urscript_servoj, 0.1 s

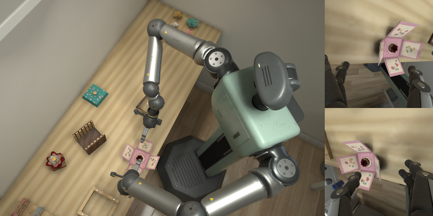R joints 59 66 -95 130 -45 -33 -91, 383 -192 122, 26 27 -93, -64 -67 -38, 86, tips 0 -50 150, 23 65 149, 0 53 151, -23 70 147. L joints 91 8 -127 74 -44 30 -151, 519 -6 122, -26 -27 -93, -63 -68 37, 126, tips 0 75 145, 23 -103 129, 0 -73 147, -23 -101 131. Torso joints 910. Base. Camera 628 201 1494, -25 -33 -91, -92 38 12
servoj([1.0272, 1.1515, -1.6604, 2.2702, -0.7774, -0.5841, -1.5900]) # right
rq_move(82) # right
set_thumb([0.000, -0.050, 0.150]) # right
set_index([0.023, 0.065, 0.149]) # right
set_middle([0.000, 0.053, 0.151]) # right
set_ring([-0.023, 0.070, 0.147]) # right
servoj([1.5807, 0.1395, -2.2100, 1.2830, -0.7683, 0.5184, -2.6336]) # left
rq_move(0) # left
set_thumb([0.000, 0.075, 0.145]) # left
set_index([0.023, -0.103, 0.129]) # left
set_middle([0.000, -0.073, 0.147]) # left
set_ring([-0.023, -0.101, 0.131]) # left
set_torso([0.910])
set_base([0.000, 0.000, 0.0000])

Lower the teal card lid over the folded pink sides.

rq_move(0) # right
set_thumb([0.000, -0.075, 0.145]) # right
set_index([0.023, 0.095, 0.135]) # right
set_middle([0.000, 0.074, 0.147]) # right
set_ring([-0.023, 0.097, 0.133]) # right
set_index([0.023, -0.102, 0.130]) # left
set_middle([0.000, -0.074, 0.147]) # left
set_ring([-0.023, -0.103, 0.128]) # left
set_base([0.000, 0.000, 0.0005])
